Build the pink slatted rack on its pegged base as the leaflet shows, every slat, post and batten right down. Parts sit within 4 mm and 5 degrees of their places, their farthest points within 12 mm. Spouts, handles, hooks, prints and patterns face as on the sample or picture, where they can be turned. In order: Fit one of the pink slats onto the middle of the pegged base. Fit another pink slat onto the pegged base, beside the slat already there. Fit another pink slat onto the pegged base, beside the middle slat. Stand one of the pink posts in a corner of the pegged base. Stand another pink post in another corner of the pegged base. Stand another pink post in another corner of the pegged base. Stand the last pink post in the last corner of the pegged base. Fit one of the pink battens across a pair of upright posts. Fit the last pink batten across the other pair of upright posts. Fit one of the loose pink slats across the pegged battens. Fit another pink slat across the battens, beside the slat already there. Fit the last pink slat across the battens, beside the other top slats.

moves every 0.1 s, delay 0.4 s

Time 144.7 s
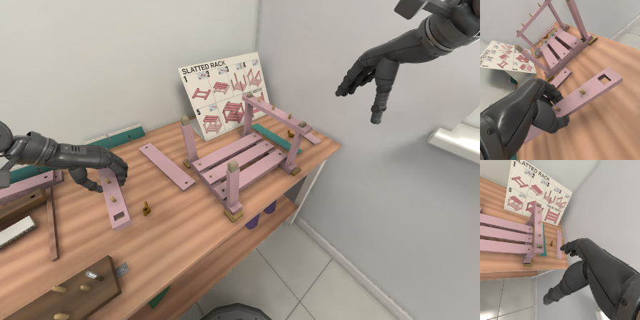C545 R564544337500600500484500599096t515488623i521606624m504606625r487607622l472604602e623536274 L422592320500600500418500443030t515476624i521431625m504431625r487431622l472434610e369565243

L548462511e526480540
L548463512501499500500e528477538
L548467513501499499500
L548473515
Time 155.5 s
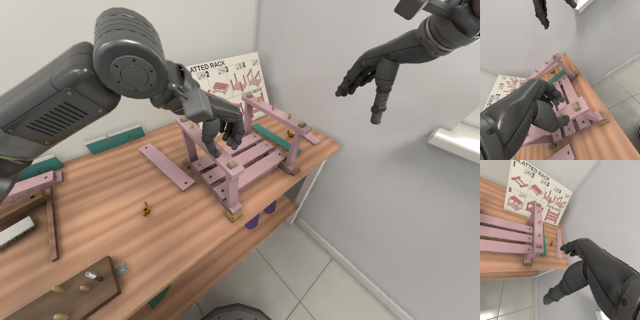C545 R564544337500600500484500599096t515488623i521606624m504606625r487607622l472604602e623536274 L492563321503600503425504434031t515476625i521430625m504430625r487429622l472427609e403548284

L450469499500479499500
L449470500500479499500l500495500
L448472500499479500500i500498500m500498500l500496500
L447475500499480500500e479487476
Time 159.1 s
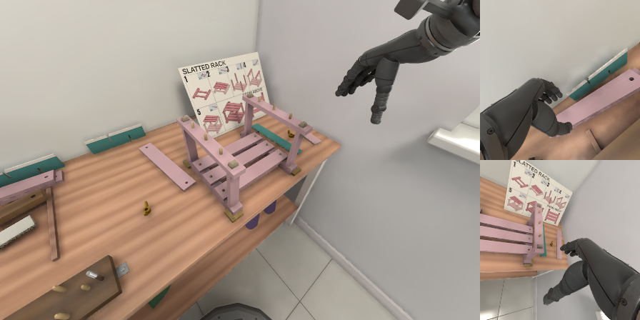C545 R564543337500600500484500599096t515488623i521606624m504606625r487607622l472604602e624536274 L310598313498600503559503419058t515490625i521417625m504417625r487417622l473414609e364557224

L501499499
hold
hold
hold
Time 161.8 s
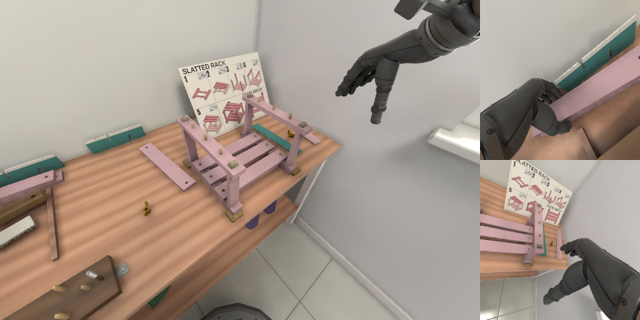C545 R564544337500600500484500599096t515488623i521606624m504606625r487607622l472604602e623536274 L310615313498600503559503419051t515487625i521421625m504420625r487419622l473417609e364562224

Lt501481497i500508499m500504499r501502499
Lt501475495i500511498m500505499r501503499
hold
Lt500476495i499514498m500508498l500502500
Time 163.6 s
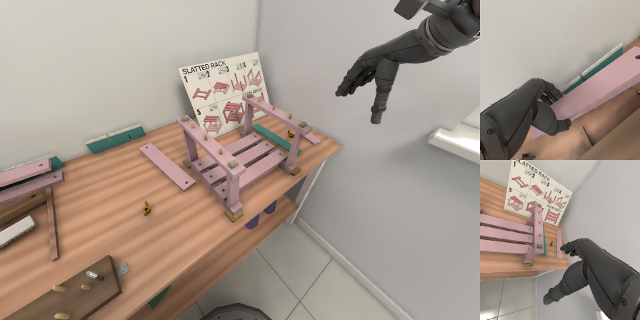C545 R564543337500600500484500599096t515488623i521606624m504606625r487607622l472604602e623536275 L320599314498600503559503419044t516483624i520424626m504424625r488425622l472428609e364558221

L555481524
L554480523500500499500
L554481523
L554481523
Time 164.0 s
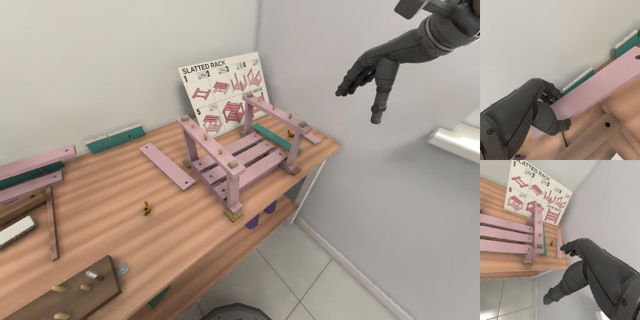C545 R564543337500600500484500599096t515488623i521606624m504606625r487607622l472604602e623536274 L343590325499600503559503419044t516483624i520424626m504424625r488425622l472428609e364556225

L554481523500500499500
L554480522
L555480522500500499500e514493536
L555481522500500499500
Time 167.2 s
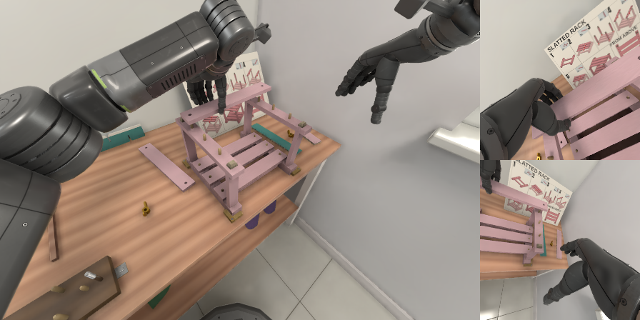C546 R563544337500600500484500599096t515488623i521606624m504606625r487607622l472604602e623536274 L484561364504600507561503421044t515483624i521424625m504424625r487424622l472428609e436536293

hold
hold
hold
L499500499499500501500
L499502499498499503500
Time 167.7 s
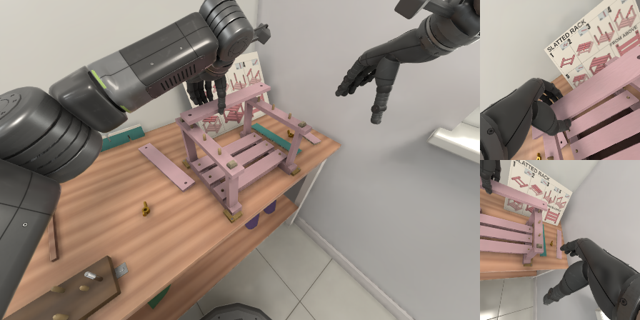C546 R563544337500600500484500599096t515488623i521606624m504606625r487607622l472604602e623536274 L483561364504600507561503421044t515483624i521424625m504424625r487424622l472428609e436537293

L500504499498499504500
L500506498498499504500e508497500
L499506498e503495499
L499506498e500495499
L499506499
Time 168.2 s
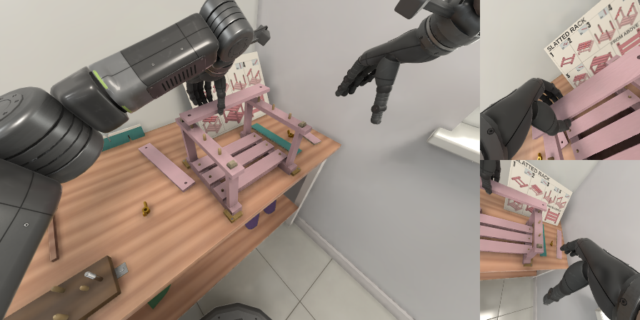C546 R563544337500600500484500599096t515488623i521606624m504606625r487607622l472604602e623536274 L483562364501600505561503421044t515483624i521424625m504424625r487424622l472428609e438537294

L499507499
L499506499
L499505499
hold
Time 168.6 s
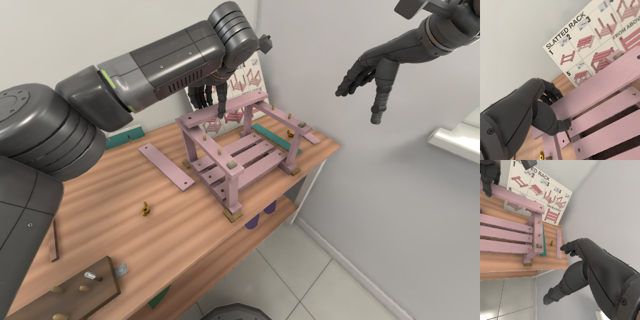C546 R563544337500600500484500599096t515488623i521606624m504606625r487607622l472604602e623536274 L483565364499600504561504421044t515483624i521424625m504424625r487424622l472428609e438535293

hold
hold
L499501498t502472493i499515497m500508498r500504499
L499503498t502471493
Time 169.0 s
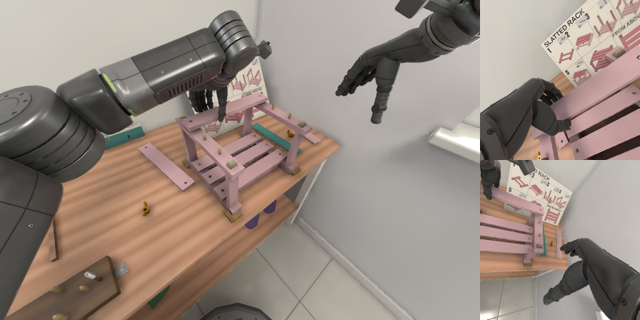C546 R563543337500600500484500599096t515488623i521606624m504606625r487607622l472604602e623536274 L483567364499600504561504421044t515484624i521424625m504424625r487424622l472428609e438536293

L499508498i499516497
L499512498
L499515497
L499517497
L499519498
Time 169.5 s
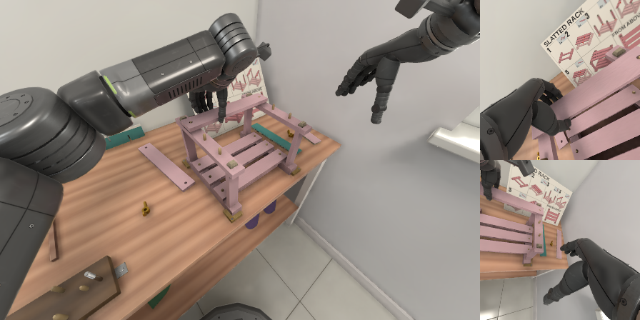C546 R563543337500600500484500599096t515488623i521606624m504606625r487607622l472604602e623536274 L483568364499600504561504421044t516483624i521424625m504424625r487424621l472428609e437537294

L499521498
hold
hold
L499520499t501472493r501503500
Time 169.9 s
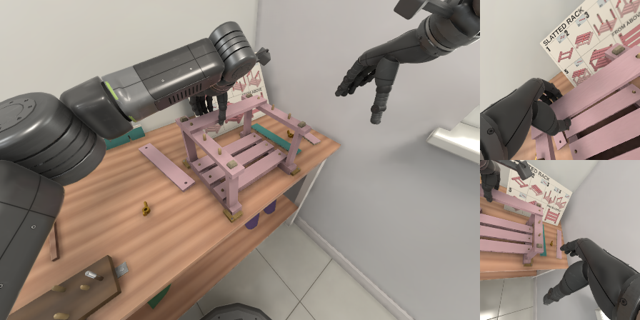C545 R563544337500600500484500599096t515488623i521606624m504606625r487607622l472604602e622536275 L483570364499600506561505421044t516482624i521424625m504424625r487424621l472428609e436539295

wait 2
L499512499499500500500
L499505499t501479496i500513498m500507499r500503500
L499503499500500500500t500493499i500505500m500503500r500501500
L499501499t500501500i500499500m500499500r500499500l500499500
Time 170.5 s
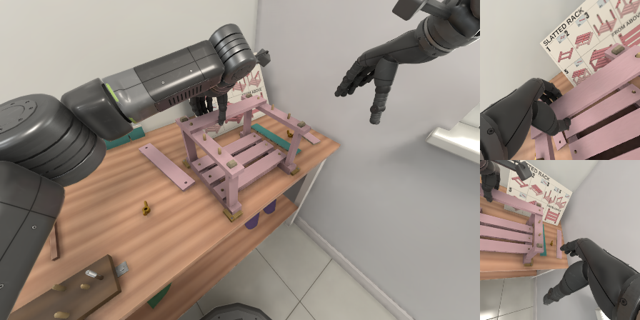C545 R563544337500600500484500599096t515488623i521606624m504606625r487607622l472604602e622536275 L483570364499600506561506421044t516482624i521423625m504423625r488423621l472428609e436539295

Lt500501500l500498500
L499500498t500501500i500498500m500498500r500498500l500497500
Lt500501500i500498500m500497500r500497500l500497500
L499498499t500505500i500495500m500495500r500495500l500494500
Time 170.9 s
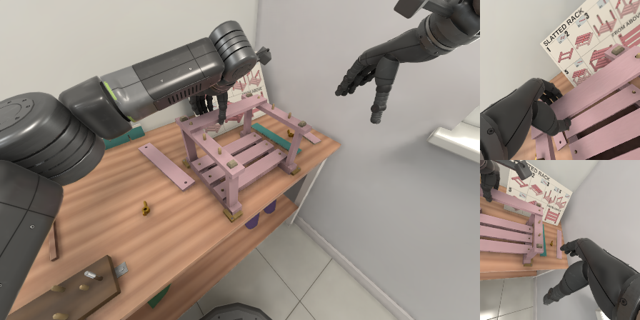C546 R563543337500600500484500599096t515488623i521606624m504606625r487607622l472604602e622536274 L483569364499600506561506421047t516484624i521422626m504422625r488422621l472427609e436538294

L499495499t499505500i500496500l501493500
L498491498i500498500m500499500l501494500
L493487497t499501500l500495500
L486484496t499495500i500503500m500502500r500503500l499502500e491490497
L473481493t500489500i500508500m500507500r500509500l499509500e478488494
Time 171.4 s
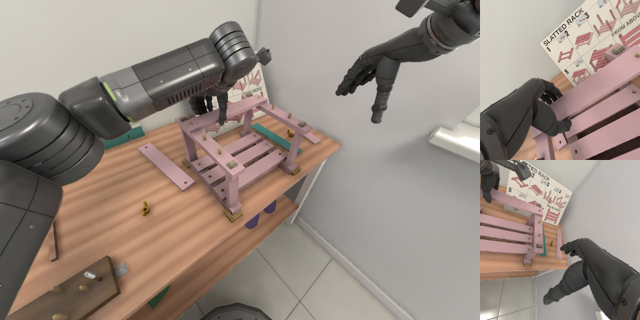C546 R563543337500600500484500599096t515488623i521606624m504606625r487607622l472604602e623536274 L483569363498600506561506421056t516488624i521417625m504417625r488418621l473420610e436538294

L461481491t500487500i500512500m500512500r500512500l500510500
L449483488499501499500t500489500i500512500m500512500r500512500l500510500e456489487
L444486487t500491500i500513500m500511500r500512500l500511500e452490483
L440486486t500491500i500513500m500511500r500512500l500511500e451490479
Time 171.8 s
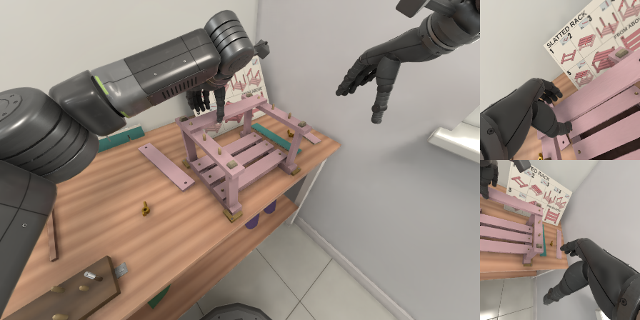C546 R563543337500600500484500599096t515488623i521606624m504606625r487607622l472604602e622536274 L478564362498600506561506421049t515485624i521420626m504420625r488421621l472421610e432535292

L441488486t500491500i500509500m500511500r500510500l500506500
L441489485499501500500t500492500i500506499m500505500r500505500l501506500
L442494485t500497500i500503500m500504500r500503500
L443502484t500499500i500501500m499500500r500501500
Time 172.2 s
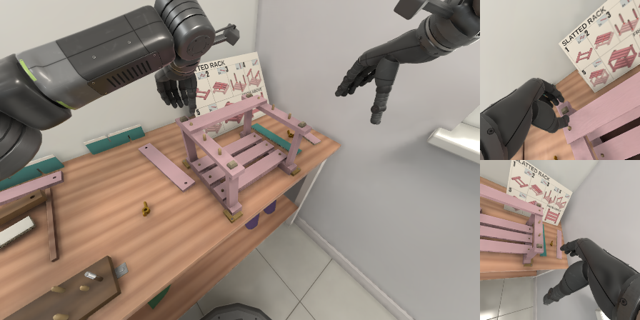C546 R563544337500600500484500599096t515488623i521606624m504606625r487607622l472604602e623536274 L460558358499600506561505421024t515473624i521435626m504433625r488435622l472433610e413531286

L444509483499500500500t500496498i500504499m500502499e462510473
L445516482t500498500i500501500m500501500e462512469
L445520481499500500500t500497499i500502499
L445523481t501493498i500504498m500502499
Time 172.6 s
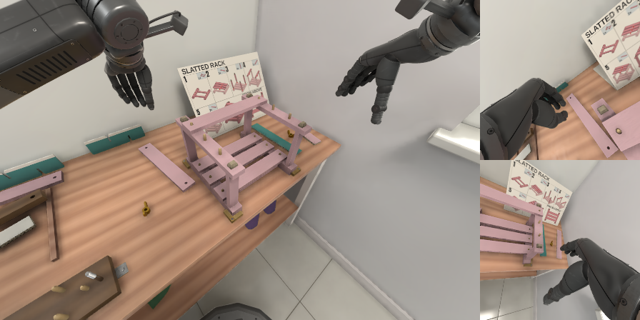C545 R564544337500600500484500599096t515488623i521606624m504606625r487607622l472604602e623536274 L434556352499600505560504420008t515465624i521443626m504442625r488442622l473441610e396533276

L445524481t500501500i500499500m500501500
L446523482t500500501i500500501
L447522482499500500500t500497499i500501500m500501500
L446523481t501492497i500504498m500502499
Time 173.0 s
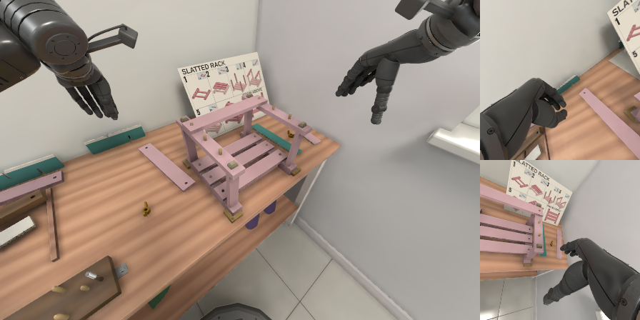C545 R564544337500600500484500599096t515488623i521606624m504606625r487607622l472604602e623536274 L415562346499600504560503420003t515462623i521445625m504443625r488442622l473441610e381539263

L446523481t499503501i500498500m500499500
L446523481t499505502
L446523481i500497501
L446521481
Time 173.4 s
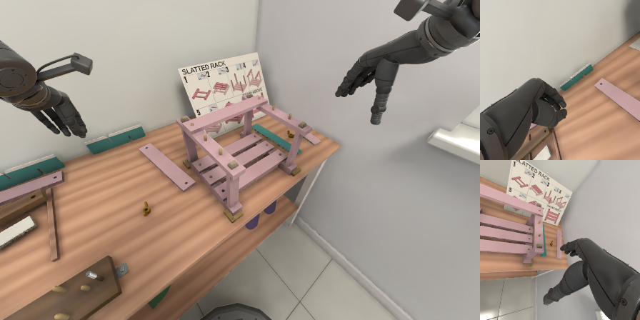C545 R564544337500600500484500599096t515488623i521606624m504606625r487607622l472604602e623536274 L391573339500600503560502420000t516458622i521447624m504445625r488442622l473441610e371546249

L446519481499500500500
L446516482
L444514482
L444512481
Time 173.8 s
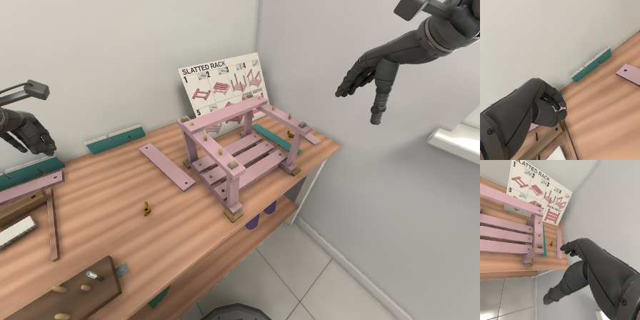C545 R564544337500600500484500599096t515488623i521606624m504606625r487607622l472604602e623536274 L370582332500600502560502420004t515463624i521443625m504443625r488442622l473441610e366551235

L444511481
L443510481500501500500e498498489
L443510481
L445510482
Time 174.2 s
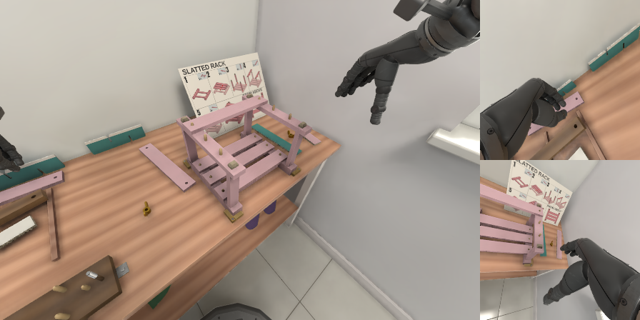C545 R564544337500600500484500599096t515488623i521606624m504606625r487607622l472604602e623536274 L350588326500600501559501420005t515463624i521443625m504443625r488442622l473441610e364553226

L449512483
L459513486499500501500
L470512489
L484509494
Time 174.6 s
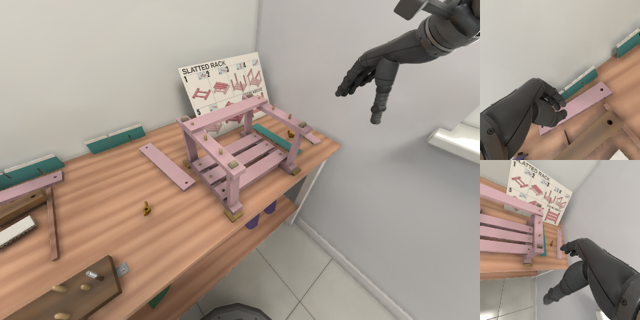C545 R564543337500600500484500599096t515488623i521606624m504606625r487607622l472604602e623536274 L325593317500600501559501419005t515463624i521443625m504443625r488442622l473441610e364553223

L493507497
hold
L501500499
hold
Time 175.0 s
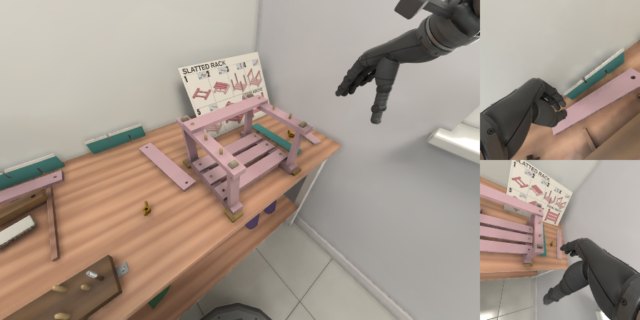C545 R564543337500600500484500599096t515488623i521606624m504606625r487607622l472604602e624536274 L312598313500600500559500419005t515463624i521443625m504443625r488442622l473441610e364554225

hold
hold
hold
hold
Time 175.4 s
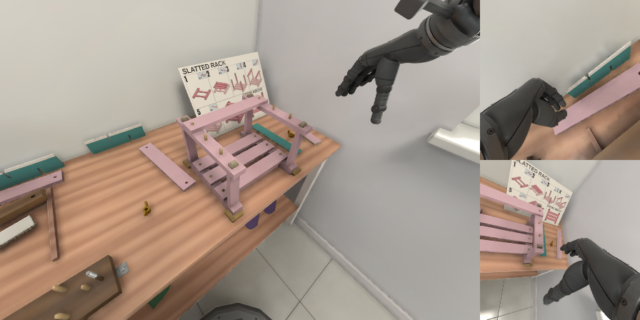C545 R564543337500600500484500599096t515488623i521606624m504606625r487607622l472604602e623536274 L311600313500600500559500419005t515463624i521443625m504443625r488442622l473441610e364555225

L503498499
hold
hold
L501498499
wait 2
L501502499
